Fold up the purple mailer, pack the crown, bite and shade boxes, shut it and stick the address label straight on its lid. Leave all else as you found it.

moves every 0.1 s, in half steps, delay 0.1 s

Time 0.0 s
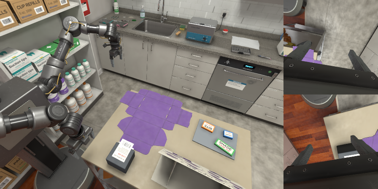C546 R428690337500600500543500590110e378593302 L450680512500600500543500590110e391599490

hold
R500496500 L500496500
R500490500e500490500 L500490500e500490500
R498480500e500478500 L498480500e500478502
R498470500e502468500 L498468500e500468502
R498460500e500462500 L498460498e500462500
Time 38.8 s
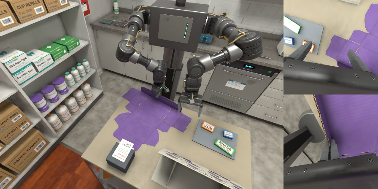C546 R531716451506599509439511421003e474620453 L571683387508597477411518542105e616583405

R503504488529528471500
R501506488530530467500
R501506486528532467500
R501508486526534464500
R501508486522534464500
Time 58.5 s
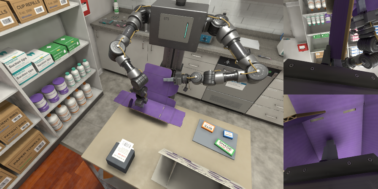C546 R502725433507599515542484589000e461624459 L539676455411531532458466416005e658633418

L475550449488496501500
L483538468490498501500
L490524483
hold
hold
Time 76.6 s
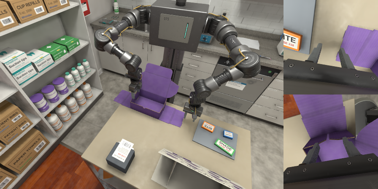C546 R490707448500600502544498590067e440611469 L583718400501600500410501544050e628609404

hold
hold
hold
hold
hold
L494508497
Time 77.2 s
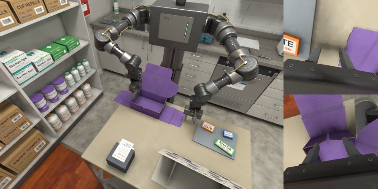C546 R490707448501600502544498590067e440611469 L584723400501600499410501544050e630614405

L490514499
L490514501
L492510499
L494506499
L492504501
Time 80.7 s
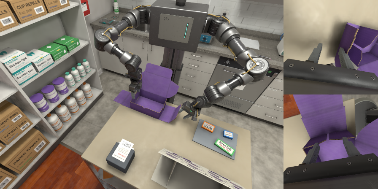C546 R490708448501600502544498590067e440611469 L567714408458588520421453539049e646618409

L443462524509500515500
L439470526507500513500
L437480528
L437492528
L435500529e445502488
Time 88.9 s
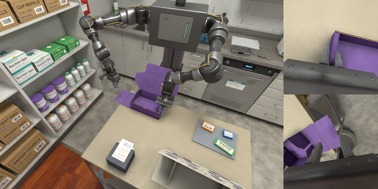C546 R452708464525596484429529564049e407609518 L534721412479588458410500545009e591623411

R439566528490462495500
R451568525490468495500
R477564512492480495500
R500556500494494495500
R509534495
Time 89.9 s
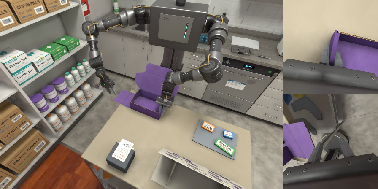C546 R442729470534593483417538540049e408618523 L534721412479588458411500545009e591623411

R524520480
R522504486
R517490492
R509478495
R507472495
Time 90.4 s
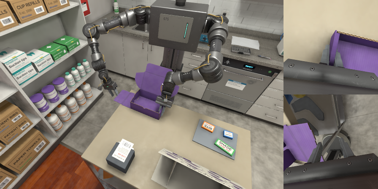C546 R447730466534593483417538541049e409621519 L534721412479588458410500545009e591623411

R509466495
R515462491e494474501
R524462486498500498500
R542468478497500492500
R557474470495500487500
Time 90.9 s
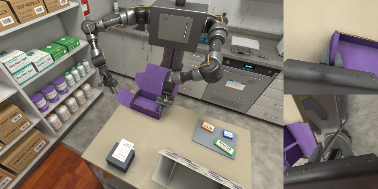C546 R450721465534592482418539541048e408616520 L534721411480588458410500544009e591623411

R557466470493500487500
R549454475493500487500
R547450477493500485500
R551456475492500483500
R555464471491498485500
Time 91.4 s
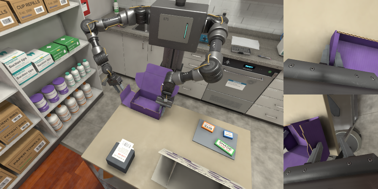C546 R463710458546586477423551539049e408614519 L534721411479588458411500545009e591623411

R557474470495498489500e507498475
R560484468
R562494468
R559504470502502502500
R557508472504500504500
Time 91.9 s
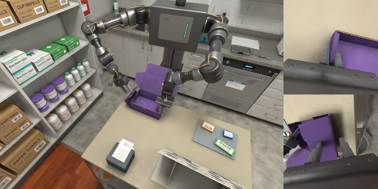C546 R479705450551582474426557536049e410615512 L534721411479588458411500545009e591623411

R553512471503500508500
R549514473505500513500
R534516477504502521500
R518516480501504528500e539490432
R504516480499506534500
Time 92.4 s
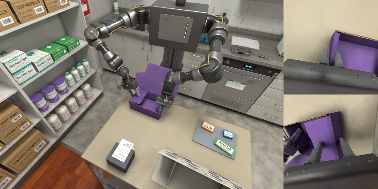C546 R491708444540589476420546539050e418618495 L534721411479588458411500545009e591623411

R496516481498508536500
R494516481496508538500
R494516483494506538500
R492516481492506537500
R490516481490506537500
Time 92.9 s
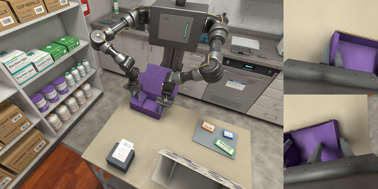C546 R490712439508595471412520543050e431616478 L534721411479588458410500544009e591623411

R490518481486504535500
R488518483485502533500
R481518488483502526500
R474518495486502517500
R472520503491500509500
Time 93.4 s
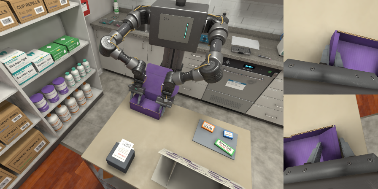C546 R487716435481589459410502544050e447619465 L534721411479588458410500544009e591623411

R473520507e495510510
R483514504500502502500
hold
hold
hold
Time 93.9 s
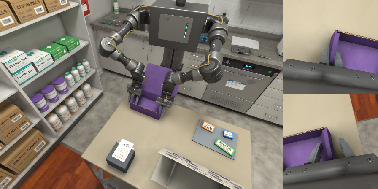C546 R483719436478587456411500545050e446621466 L534721411479588458410500544009e591623411

hold
R498502500500500500460
R498502500500500500460
R498502500500500502460
R498502500500500502460
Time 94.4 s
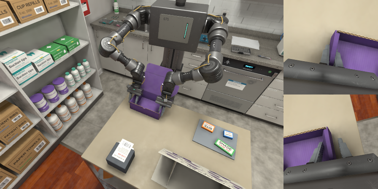C546 R484719436479587456411501545035e446621467 L534721412479588458411500545009e591623411

R492502501502500502471
hold
hold
hold
hold
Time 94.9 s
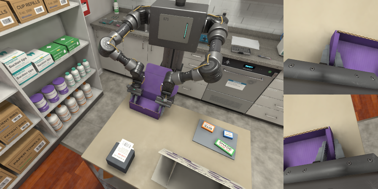C546 R484718436480587456411502545020e445621467 L533721412479588458410500544009e591623411

hold
R496504502
hold
hold
hold
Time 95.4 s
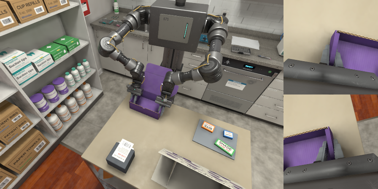C546 R483718436480587456411502545017e445621467 L533721412479588458410500544009e591623411

hold
hold
R496500502
R498496502
hold
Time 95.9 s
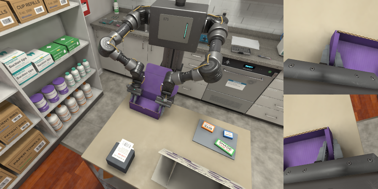C546 R483718436479587456411501545014e446621467 L533721412479588458410500544009e591623411

hold
hold
hold
R500506500
R500514500
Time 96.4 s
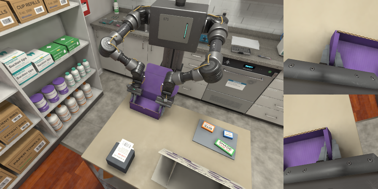C546 R483718436478587456411500545009e446621466 L534721412479588458410500544009e591623411

R500518500
R500526500
R500532500
R500538500
R500540500
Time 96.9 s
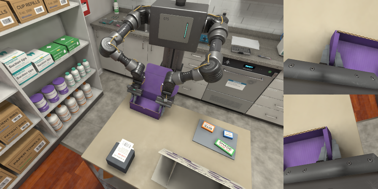C546 R483719436478587456410500544009e446622466 L534721412479588458410500544009e591623411

R500540500
R498538500
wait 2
R498532498
R498526498
R498520498
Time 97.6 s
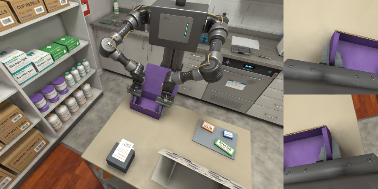C546 R483721437479589458410500545009e446622467 L534721412479588458410500544009e591623411

R498512498
R498506498
R498504498
hold
hold
R500500498500500500500 L500500498500500500500
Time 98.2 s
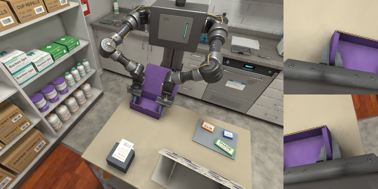C546 R483721437479588458410500545009e446623467 L534721412479588458410500544009e591623411

hold
hold
L500502502
hold
R500502502500500500526 L500502502500500500526
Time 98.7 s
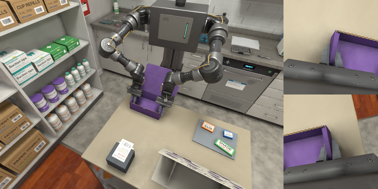C546 R483721436479589458410500545009e446622467 L534721411479588458410500544009e591623411

hold
hold
hold
R500502500
hold
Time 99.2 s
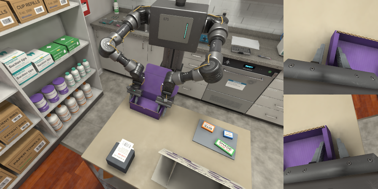C546 R483721437480589459410500545035e445622467 L534721412479589458410500544035e591623411

R500496500498500502500 L500496498
R498476502 L499476494504500498500
R499450506500500500500 L497450490515500491500
R503422510509502495500 L497424490532500481500
R502414520516504486500 L507414489544500478500
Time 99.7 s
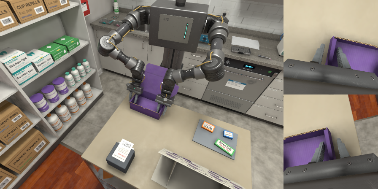C546 R483713438480589459410500545035e445619467 L534714410483592466411500545035e592618410

R486428535515512467500 L540430480536498484500
R473452546513522451500 L575458472519498492500
R465468551510528443500e371486644 L594478469504498496500e590472481
R463476550508530441500 L602488468498496500500e596476484
R463478548506530440500 L604492468496496502500e606486489
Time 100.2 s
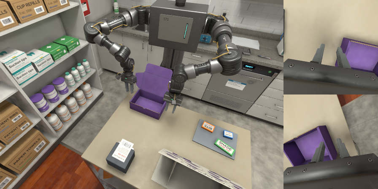C546 R478698448509595471424526560035e422607486 L550700404493599485410500543035e605604405

R463476548504530440500 L606494467496496502500e607488495
R467472549504530438500 L606494465496496502500e608488501
R475468550506530440500 L602492466498496502500
R486462555506530440500 L602492466498496502500
R502456559504530440500 L604492464496496502500
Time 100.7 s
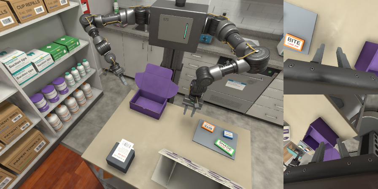C546 R470691461549581467466552578035e405609528 L578698395492598481408500540035e634601404

R526448565504528442500 L604494466496496502500
R545440567506528444500 L604494468496496502500
R555436568506528444500 L606500467498496500500
R557438568505526448500 L604506466502498498500e577494534
R557438568505526448500 L602516466506498497500e561496530
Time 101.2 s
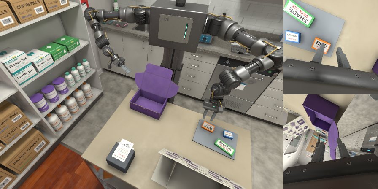C546 R479676479573550454517553583035e405608558 L606697386491597479407500537035e661600412

R550444559505522454500 L596526466511498495500
R531466535501514470500 L596538466517498494500
R511488511 L594544467521500492500
L590550467523500490500
L581548470521500492500
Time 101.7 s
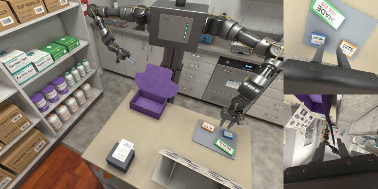C546 R488666489577531444540543580035e408605571 L632706377497600493407500536035e671602418

L546526483511500495500
L517506496
hold
hold
hold
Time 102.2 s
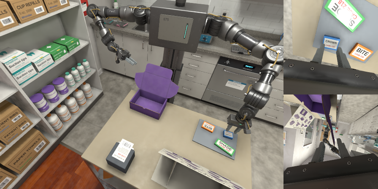C546 R488667489577531445540543581035e408605571 L640711374500600500407500536035e667605416

hold
R500500498 L502502500
L504502502
R500498500
hold
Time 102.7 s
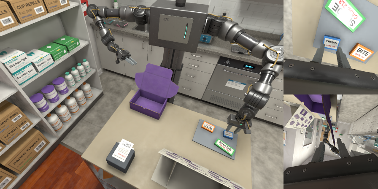C546 R488667489577531445540543581035e408605571 L641711374500600500407500536035e668605416

hold
hold
L498514500500500500536
L496528500
L496536500
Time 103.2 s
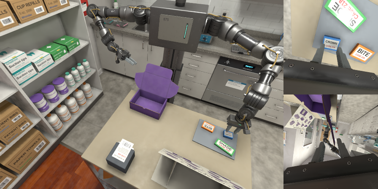C546 R488666489577531445540543581035e408605571 L641713374500600500407500536035e667606416

L498536500
L500534500
L500530500
L500518502
hold
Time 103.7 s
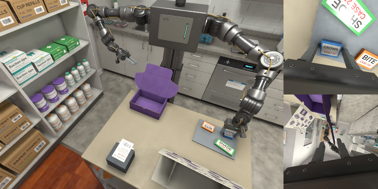C546 R488666488577531445540543581035e408605571 L640722374500600500407500536071e664612415

hold
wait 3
L502498500
hold
hold
hold
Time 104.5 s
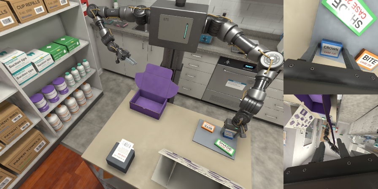C546 R488666489577531445540543581035e408605571 L640722374500600500407500536071e664612415

L500500500500500500477
hold
hold
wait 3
L500500502500502500493
hold
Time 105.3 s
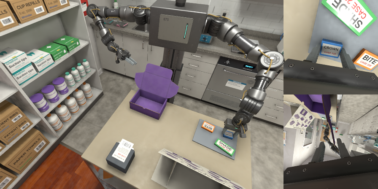C546 R488666489577531445540543581035e408605571 L640722374500600500407500536054e664612415

L500500500
hold
hold
L494456503e510464501
L481416508
L450418521496500502500
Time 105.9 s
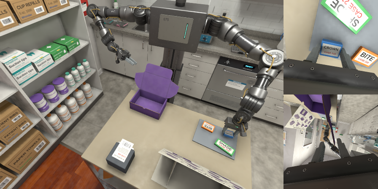C546 R488666488577531445540543581035e408605571 L639716374500600499407500537054e665610415

L420446534492502503500
L406464539489502505500
L399472540489502505500
L401478540489502505500
L399476540489504507500e460488480
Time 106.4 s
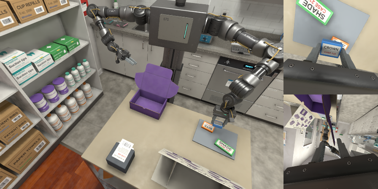C546 R488666489577531445540543581035e408605570 L617704384497600491407500538054e666602415

L401476542489504505500e450492477
L399476542489502505500e442494474
L399480542492502503500e429496471
L397482540494502503500e415494471
L399486540498502502500e406498474
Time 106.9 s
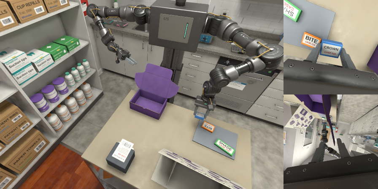C546 R488666489577531445540543581035e408604570 L590698395492598482408500540054e651600408

R500500500 L399486540500502502500e399496482
L399492540500504500500e393498483
L397496540502504498500e386502490
L398498538504502498500e388502499
L396500538506502497500
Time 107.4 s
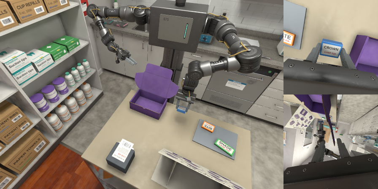C546 R488666489577531445540543581035e408605570 L563695405492598482409500542054e624599403

L397502540508502497500
L397504540508502497500
L398504538506502497500
L400504538508502497500
L402512538508502497500
